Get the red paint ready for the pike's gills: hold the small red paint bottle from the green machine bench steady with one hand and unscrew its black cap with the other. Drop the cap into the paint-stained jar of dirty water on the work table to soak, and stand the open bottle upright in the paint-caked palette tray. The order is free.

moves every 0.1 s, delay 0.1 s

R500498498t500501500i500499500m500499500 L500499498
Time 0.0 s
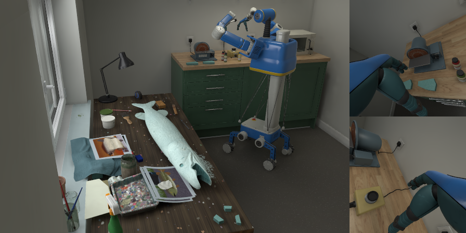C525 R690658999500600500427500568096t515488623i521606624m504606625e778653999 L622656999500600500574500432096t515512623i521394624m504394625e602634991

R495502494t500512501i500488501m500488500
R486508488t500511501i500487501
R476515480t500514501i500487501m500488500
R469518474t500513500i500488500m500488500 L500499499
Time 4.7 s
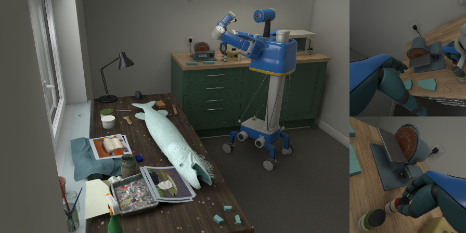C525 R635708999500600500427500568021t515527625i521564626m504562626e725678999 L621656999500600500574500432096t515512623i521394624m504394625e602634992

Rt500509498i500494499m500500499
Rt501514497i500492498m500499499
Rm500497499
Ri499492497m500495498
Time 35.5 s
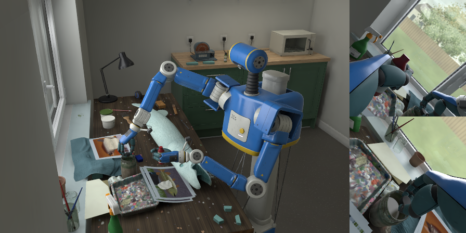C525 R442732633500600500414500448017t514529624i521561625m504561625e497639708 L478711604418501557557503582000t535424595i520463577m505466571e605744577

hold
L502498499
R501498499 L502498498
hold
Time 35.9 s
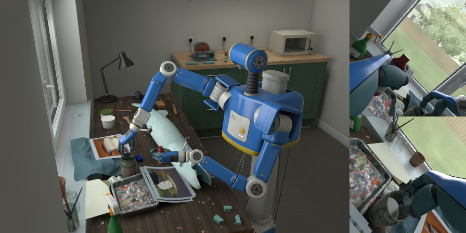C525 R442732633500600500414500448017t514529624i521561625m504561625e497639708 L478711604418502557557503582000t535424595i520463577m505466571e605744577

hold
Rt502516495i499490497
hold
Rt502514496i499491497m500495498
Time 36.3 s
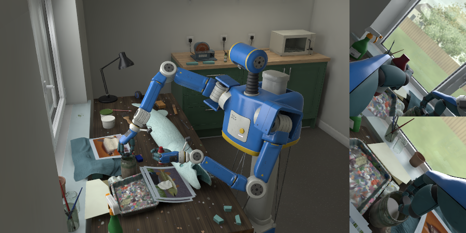C525 R442732633500600500414500448017t514529624i521561625m504561625e497639708 L478711604418502557557503582000t535424595i520463577m505466571e605744577

Rt501506499i500496499m500498499
Rt500499500i500501500m500501500
Rt499497500i500503500m500503500
Rt500496500i500504500m500505500
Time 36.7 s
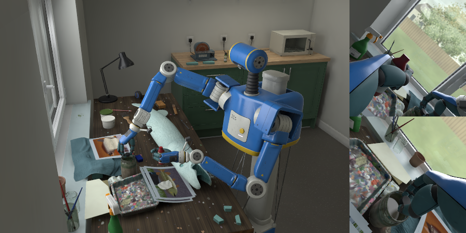C525 R442732633500600500414500448021t515527625i521563626m504562625e497639708 L478711604418502557557503582000t535424595i520463577m505466571e605744577

Rt500497500
Rt500499500i500503500m500504500
hold
hold
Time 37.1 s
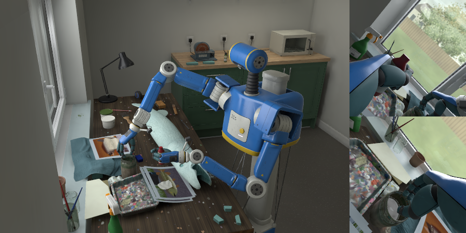C525 R442732633500600500414500448027t514525624i521566625m504567625e497639708 L478711604418502557557503582000t535424595i520463577m505466571e605744577

Rt501501500i500501500
hold
hold
R502483499e502499507
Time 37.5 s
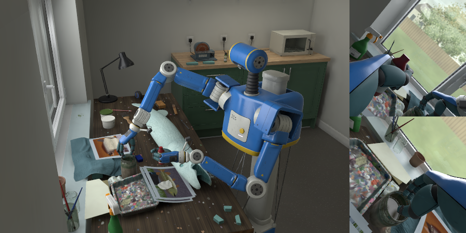C525 R442732633500600500414500448027t515526624i521568625m504568625e497639708 L478711604418502557557503582000t535424595i520463577m505466571e605744577

R502467499e505494512
R502453500
R502448500
R502444499
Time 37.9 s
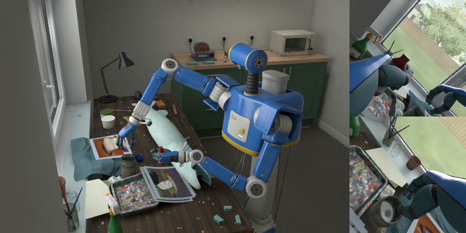C525 R442719632500600499414499448027t515526624i521568625m504568625e499636712 L478711604418501557557503582000t535424595i520463577m505466571e605745577

R504444496
R511447491501498500500e510482502
R519451486501496500500e509481498
R529460478500495500500e508483494
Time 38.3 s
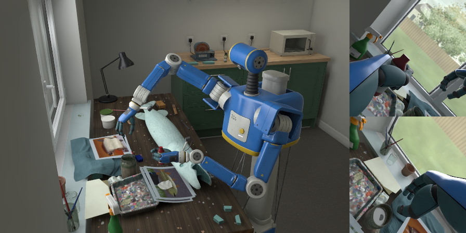C525 R444698630500600500415500447027t515526624i521568625m504568625e503629715 L478711604418502557557503582000t535424595i520463577m505466571e605745577

R535471472500494500500e505486490
R541483467500492500500e503489485
R542491465500492500500e502490482
R544497465500492499500e501492479
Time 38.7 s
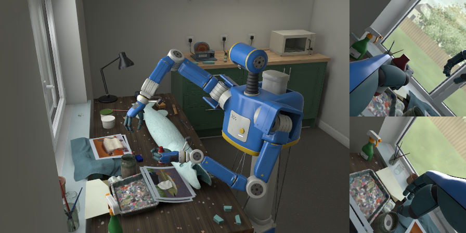C525 R459688619500600500421500439027t515526624i521568625m504568625e506623712 L478711604418501557557503582000t535424595i520463577m505466571e605744577

R544498465500492500500e501492478
R544499465500491500500e501492476
R544499465500492500500
R543501466500492500500
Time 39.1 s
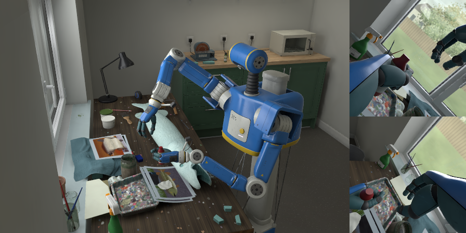C525 R478687603500600500429500429027t515526624i521568625m504568625e507618701 L478711604418501557557503582000t535424595i520463577m505466571e605744577

R540506469500493500500
R528517478500494500500e499501477
R515526489e497505483 L501498500
R505527497e495508489
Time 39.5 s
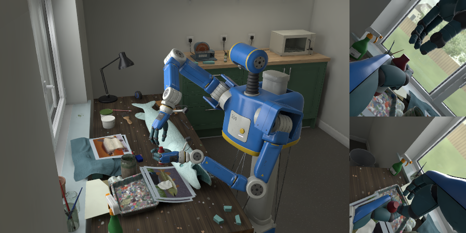C525 R490694593500600501435500424027t515526624i521568625m504568625e507618692 L478711604418501557557503582000t535424595i520463577m505466571e605744577

R502520500e495508494
R501510501e497505497
Re499502499
hold
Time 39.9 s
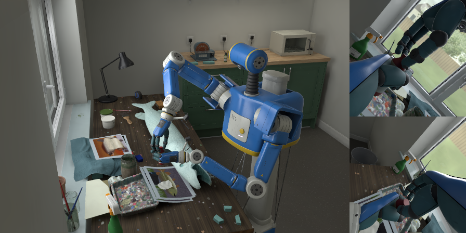C525 R490700593500600500435500424027t515526624i521568625m504568625e506620690 L478711604418501557557503582000t535424595i520463577m505466571e605745577

hold
hold
Rt500505500i500495500m500495500
hold
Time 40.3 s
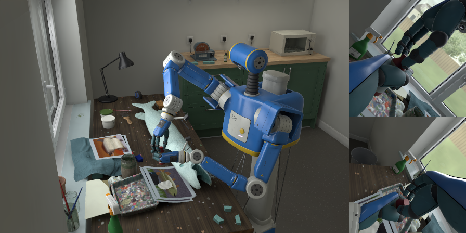C525 R490700593500600500435500424027t515526624i521568625m504568625e506620690 L478711604418501557557503582000t535424595i520463577m505466571e605745577

Rt500505500i500495500m500495500
Rt500502500i500494500m500495500
Rt500499500i500495500m500495500
Rt500499500i500494500m500495500
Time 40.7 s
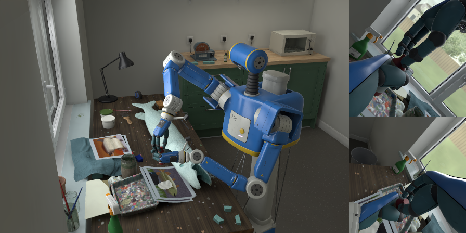C525 R490700593500600500435500424016t515530625i521561626m504561625e506620690 L478711604418501557557503582000t535424595i520463577m505466571e605745577

Ri500494500m500495500
Ri500494500m500495500
Ri500494500m500499500
Rt500508498i499497498m500498498
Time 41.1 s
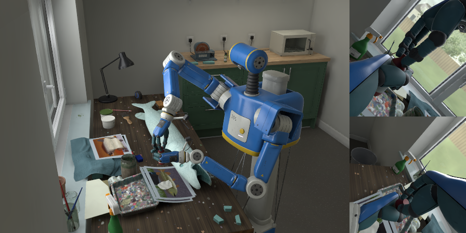C525 R490700593500600500435500424012t515528625i522554626m504556626e506620690 L478711604418501557557503582000t535424595i520463577m505466571e605745577

Rt501515496i499494496m500497497
Rt501516496i499493496m500496498
Rt501512497i500494498
hold
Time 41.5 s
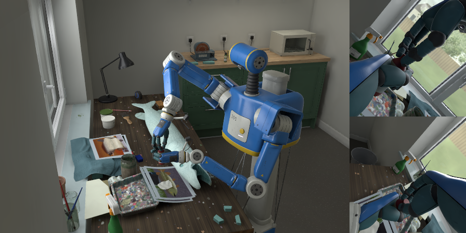C525 R490700593500600500435500424009t515531624i521554625m503557625e506620690 L478711604418502557557503582000t535424595i520463577m505466571e605745577

Rt501510497
hold
hold
Lt497493492i500501496m500499498
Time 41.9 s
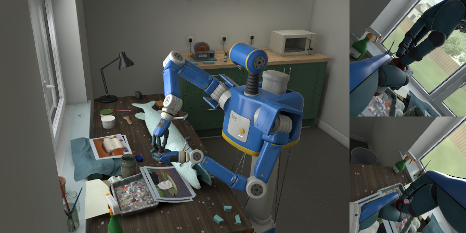C525 R490700593500600500435500424009t515531624i522553625m503557625e506620690 L478711604418502557557503582000t535424595i520463577m505466571e605745577

Lt500501500i500499500m500500499
Lt501503501i500498501m500499501
Lt500504501i500497502m500497502
Lt498521515i501493519m500491519
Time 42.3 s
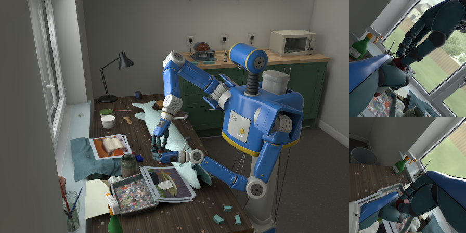C525 R490700593500600500435500424009t515531624i522553625m503557625e506620690 L478711604418502557557503582000t537427596i520462578m505466572e605744577

Lt490547526i502466544m499469541
Rt501512497m501493497 Lt481565525i503445543m499450547
Lt487544514i502461525m499459531
Lt490525503i498481504m500477510
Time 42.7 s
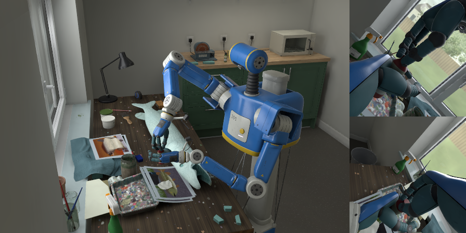C525 R490700593500600500435500424008t515532624i522552625m504557626e506620690 L478711604418501557557503582037t525478623i523421624m504430620e605745577

Lt493509500i498498500m500491502
Li499498500m500495501
Lt496503500i500498500m500496501
Lt498502500m500497501
